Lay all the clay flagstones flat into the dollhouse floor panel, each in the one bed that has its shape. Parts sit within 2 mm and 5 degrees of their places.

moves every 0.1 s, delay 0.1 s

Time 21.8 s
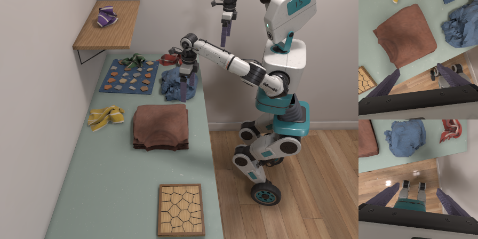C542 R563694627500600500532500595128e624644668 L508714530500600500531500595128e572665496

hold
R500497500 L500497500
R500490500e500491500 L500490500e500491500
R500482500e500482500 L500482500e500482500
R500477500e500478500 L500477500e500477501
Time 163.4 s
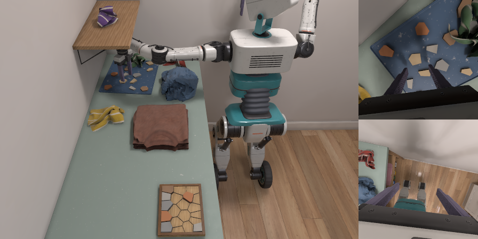C542 R610679684500600500600500506128e672628644 L412760632501600501547499588071e472693584

L487508503
L494505501
hold
hold
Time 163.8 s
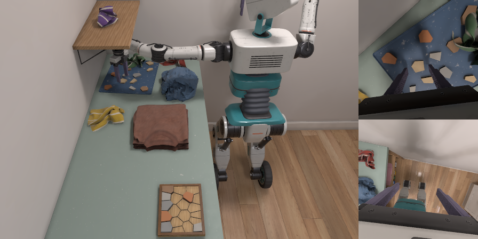C542 R610679684500600500600500506128e672628644 L407762633500600500547499588071e470695593

hold
L498506501
L496512501499499501500
L497513501
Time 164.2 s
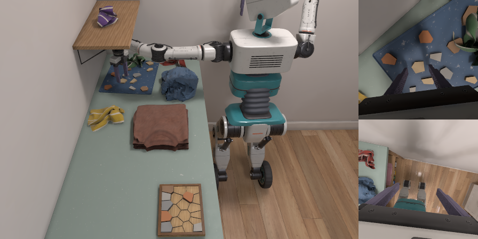C542 R610679684500600500600500506128e672628644 L407764634500600500546500589071e470695593

L498510499500500500460
L499505499500500500460
L500502500500500500460
hold
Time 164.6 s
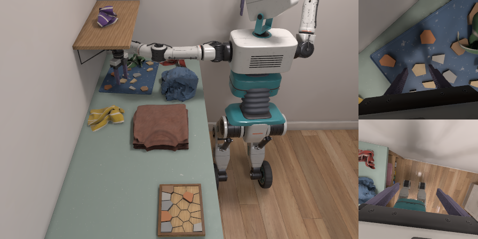C542 R610679684500600500600500506128e672628644 L406767633499600499546501589070e470696594

L500500500500500500460
L500500500500500500490
L500500500500500500490
L500499500500500500490
hold
L500500500
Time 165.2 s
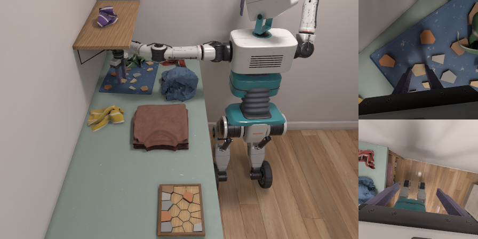C542 R610679684500600500600500506128e672628644 L406767633500600499546501589046e470696594

hold
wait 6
L505492498
L512486496
L526487490501498500500
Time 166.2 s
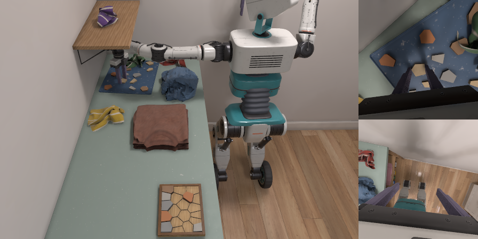C542 R610679684500600500600500506128e672628644 L407766633500600499546501589046e470695593

L540491486501497499500e512490449
L550494481500495499500e516491447
L556496480500493498500e519491451
L557495477500490498500e523490453
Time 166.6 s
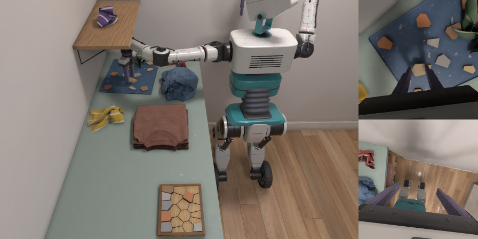C542 R610679684500600500600500506128e672628644 L422762628498600500542501591046e475691573

L556493476501488498500e526491456
L552488475501485498500e527492461
L546483475500483498500e528492465
L535479477500481498500e524492474
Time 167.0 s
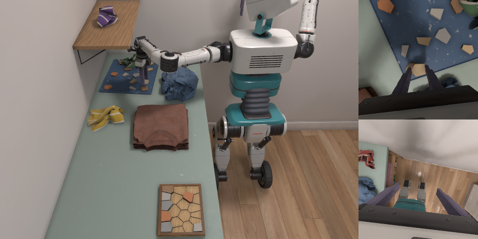C542 R610679684500600500600500506128e672629644 L446758617498600501525500597046e487686553

L524478479500481498500e520493481
L516483484500486499500
L511489489500491499500
L506495494
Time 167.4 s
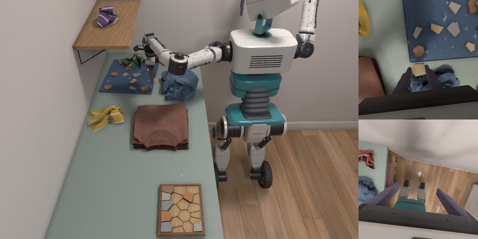C542 R610679684500600500600500506128e672629644 L458750609499600501500499600046e496684543

hold
hold
L500500500500499500500
hold
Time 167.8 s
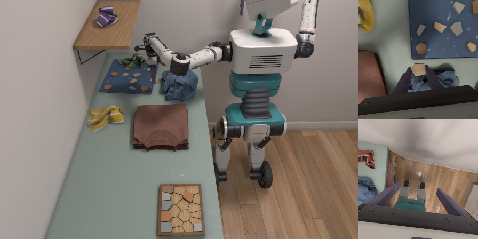C542 R610679684500600500600500506128e672628644 L460748607500600501496499600046e498683542

hold
B499500501
B495500506
B487500517
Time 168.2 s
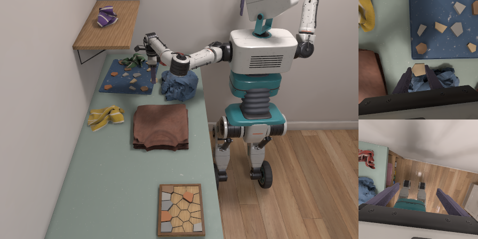C542 R610679684500600500600500507128e672628644 L460748607500600501495499600046e498683542

B477499529
R499499498 B468499541
L500500498 B460498551
B453498560
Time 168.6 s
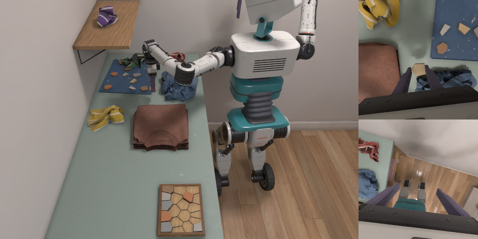C542 R602679673500600500599500517128e668629640 L460748581500600501485499599046e503683524

B448497567
L500499499 B444496572
R500500499 L500499499 B442496575
B441496576
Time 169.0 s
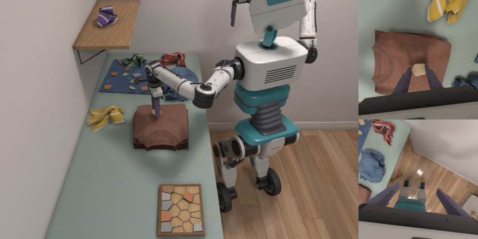C542 R589679646500600500593500537128e661629629 L469748527500600501465499594046e522683482

B442496576
B444496573
L501500501499500500500 B448496568
B453497561
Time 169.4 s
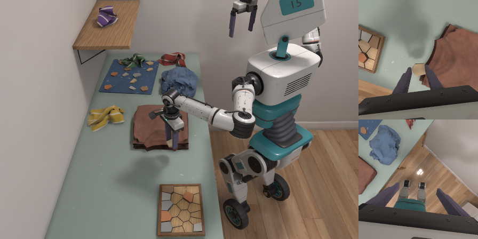C542 R581679615500600500582500557128e655628614 L492748472499600501445499583046e554683440

B460498552
B468499542
L499500501 B476499532
R500500502 B485499520
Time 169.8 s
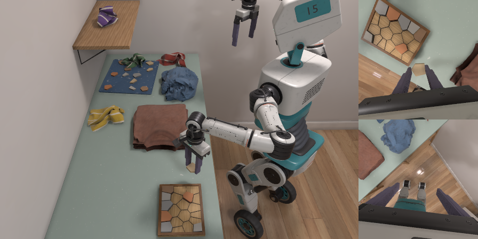C542 R580679594500600500573500568128e653628604 L514749439499600500433499574046e582683415

R500500502 L499499502 B494500508
hold
hold
hold
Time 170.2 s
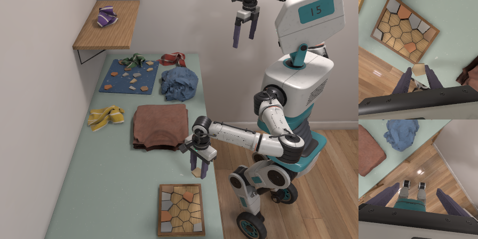C542 R580679592500600500571500570128e653628602 L517748435499600500431500573046e589683411

R501500500
L500500500
hold
hold
L496502493
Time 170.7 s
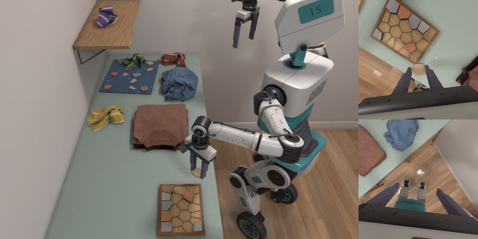C542 R581679592500600500571500570128e653629602 L517748435499600500431500573046e588683411

L491504484
L486506475500499500500
L482507469
L479509464500498500500
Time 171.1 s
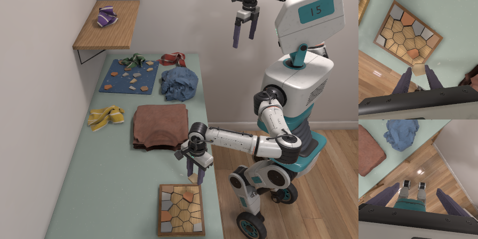C542 R581679592500600500571500570128e653629602 L512750427500600500431499572046e587683411

L478512461
L481514465499498500500
L484515473
L490516483e491509500
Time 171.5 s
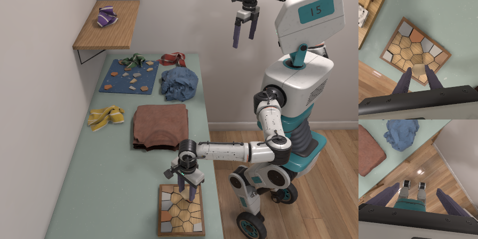C542 R581679592500600500571500570128e653629602 L504756412500600501429500570046e579685411

L495516491
L498512496
L500507499
L500504501
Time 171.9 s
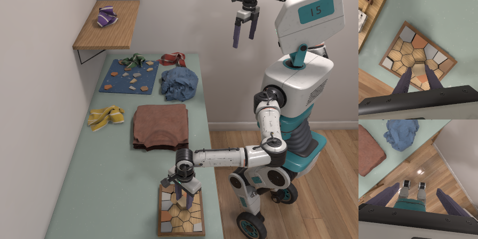C542 R581679592500600500571500570128e653629602 L502762408500600500429500570046e577688411

hold
L500500500
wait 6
L499500501
hold
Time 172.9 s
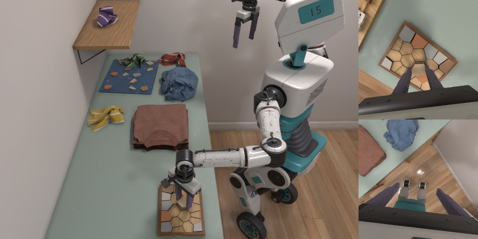C542 R581679592500600500571500570128e653629602 L502762408500600500429500570046e577688411

hold
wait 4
L500502500
L500505500
L500506500
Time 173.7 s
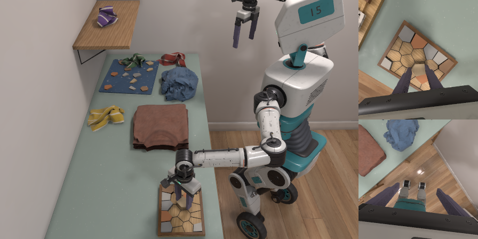C542 R581679592500600500571500570128e653629602 L502763408500600500429500570046e576688411

L500505500
L500504500
L500504500
hold
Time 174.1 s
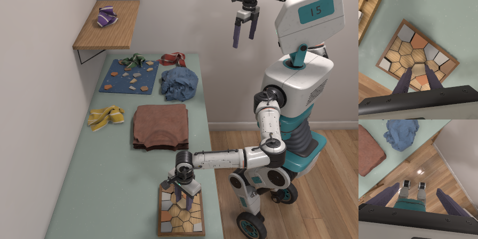C542 R581679592500600500571500570128e653629602 L502765408500600500429500570046e576688411

L500501500
hold
hold
hold
L500500500500500500510
L500500500500500500505
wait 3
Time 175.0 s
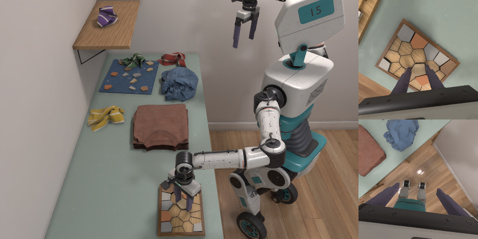C542 R581679592500600500571500570128e653629602 L502766408500600500429500570056e576689411

hold
L500496500
L501487501
L503477505500502500526
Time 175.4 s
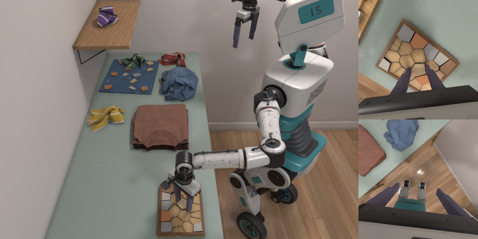C542 R581679592500600500571500570128e653629602 L502765408500600500429500570051e576688411

L506469513500504500500
L509465522500506500500
L513463531500509500500
L516464536500511500500
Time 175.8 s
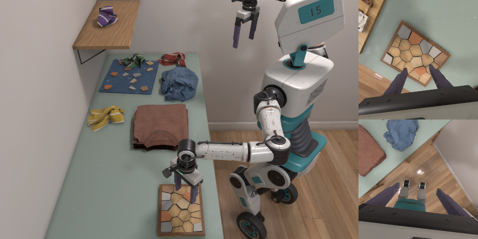C542 R581679592500600500571500570128e653629602 L504753414500600500433500574077e579684411

L516467537500511499500e507495500
L514472533501509499500
L512478527501507499500
L510483522501505499500
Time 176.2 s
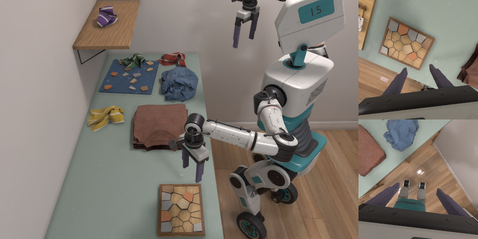C542 R581679592500600500571500570128e653628602 L511738429499600499445500583077e583681411

L507488516
L504493509
L501497504
hold
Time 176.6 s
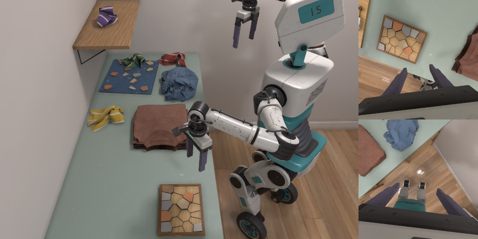C542 R581679592500600500571500570128e653629602 L514732436500600500449500586077e583680411

hold
hold
Le498506499
Le496516497
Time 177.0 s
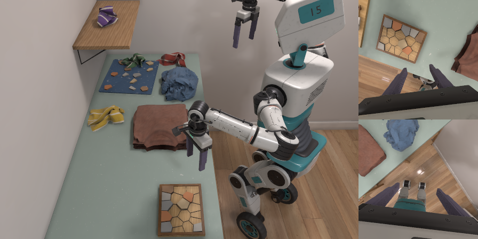C542 R581679592500600500571500570128e653629602 L514732436500600500448500586077e583680411

Le493525496
Le491526497
Le490523499
Le492517500
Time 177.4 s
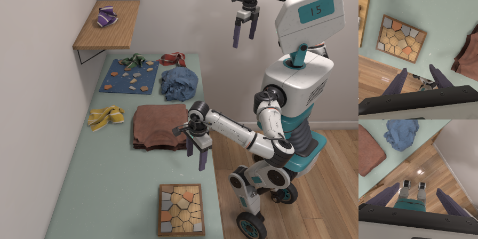C542 R581679592500600500571500570128e653628602 L514732436500600500448500586077e580689410

Re500499500
Le498502500
hold
hold
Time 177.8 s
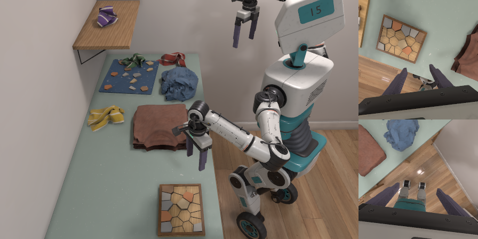C542 R581679592500600500571500570128e653628602 L514732436500600500448500586077e578693410

hold
B501500499
B507500492
B515500482
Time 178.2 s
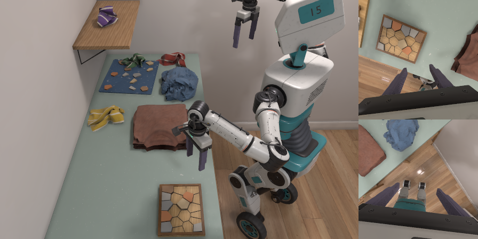C542 R581679592500600500572500570128e653629602 L513732437500600500449500586077e578693410

B525499470
L499500502 B534499460
B542498450
B549497441
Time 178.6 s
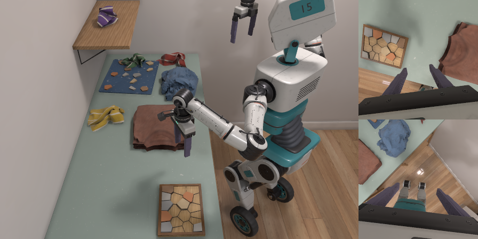C542 R580679606500600500578500562128e653629608 L498732459500600500458500591077e562693423

R501500502 L499500501 B555497434
B559497429
L500500501 B562496425
B564495423
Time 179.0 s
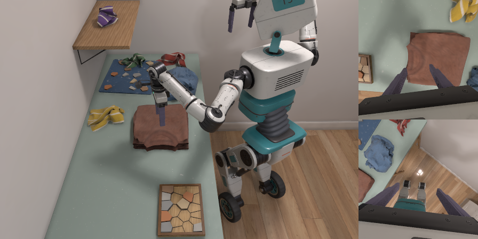C542 R584679636500600500589500545128e656629622 L472732509500600500477500597077e529693459

L501499501500501501500 B564495423
B563495424
B560496426
B557496431
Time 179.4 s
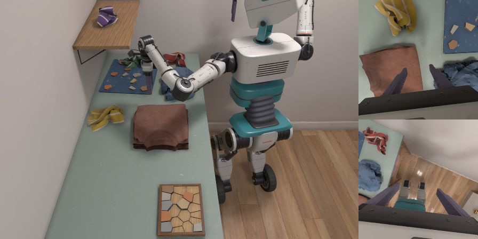C542 R595679669500600500597500523128e662629638 L457732571500600500501500600077e501693509

R500500499 B552497438
B545497445
B538498454
L500500498 B530499464
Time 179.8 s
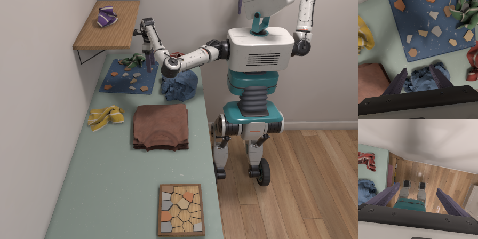C542 R609679691500600500600500505128e670629649 L456732621500600500520500598077e487693554

B521500475
L499500498 B511500486
R499499498 L500499497501499500500
hold
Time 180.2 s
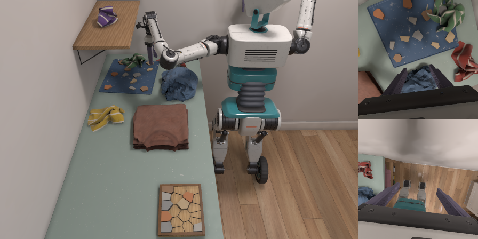C542 R616679699500600500600500498128e674629654 L458732638500600500526500597077e484693574

hold
hold
hold
hold
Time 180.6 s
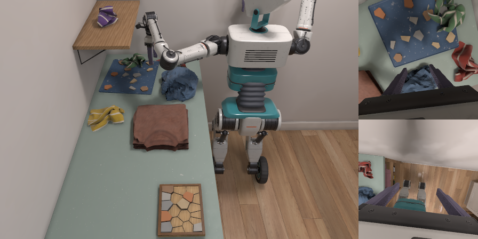C542 R615679698500600500600500498128e673629654 L458732637500600500525500597077e484693573

L498506508e498492504
L497513517e496487507
L496522525e494483511
L495531530e491486516
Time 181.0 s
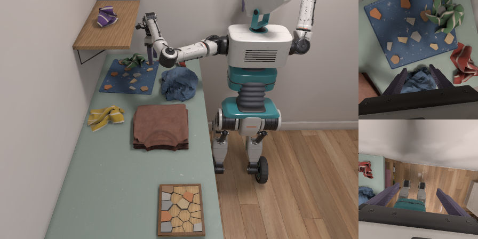C542 R615679698500600500600500498128e673629654 L457736642500600500525500597077e483691574

L492540533e487498521
L487544534e484505527
L475540533e483507532
L462532530e483507537
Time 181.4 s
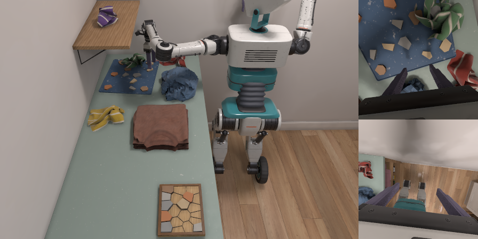C542 R615679698500600500600500498128e673629654 L452753657500600500525500597077e478688584

L452520526e485509538
L446509522500501501500
L443500518
L445496515
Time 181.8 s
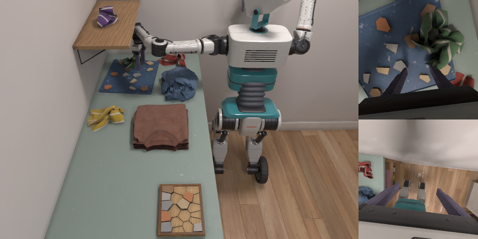C542 R615679698500600500600500498128e673629654 L431761667501600499526500597077e471692601

L453496511
L462499507
L474504504
L485508502
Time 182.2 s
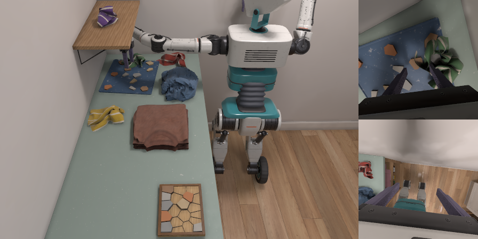C542 R615679698500600500600500498128e673629654 L413760671501600500526500597077e468696621

L493505501
hold
L499500500
hold
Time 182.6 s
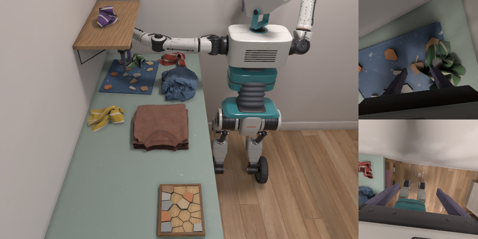C542 R615679698500600500600500498128e673629654 L410762672500600500526500597077e469697625

L500500500500500500494
hold
hold
L500500500501500500500
L500501500
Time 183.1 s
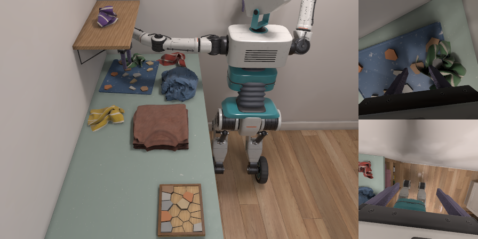C542 R615679698500600500600500498128e673629654 L410762672500600500526500597071e469697625

L498505497
L497509496500499500500
L498511497
L500510499500499500460
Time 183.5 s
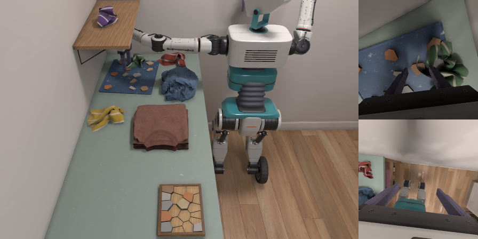C542 R615679698500600500600500498128e673629654 L409764671500600500525500597071e469697624

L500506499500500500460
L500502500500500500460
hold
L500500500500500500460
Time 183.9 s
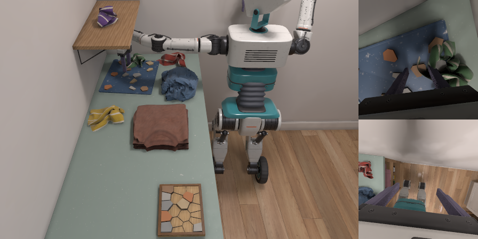C542 R615679698500600500600500498128e673629654 L409767670500600501525500597056e469697624

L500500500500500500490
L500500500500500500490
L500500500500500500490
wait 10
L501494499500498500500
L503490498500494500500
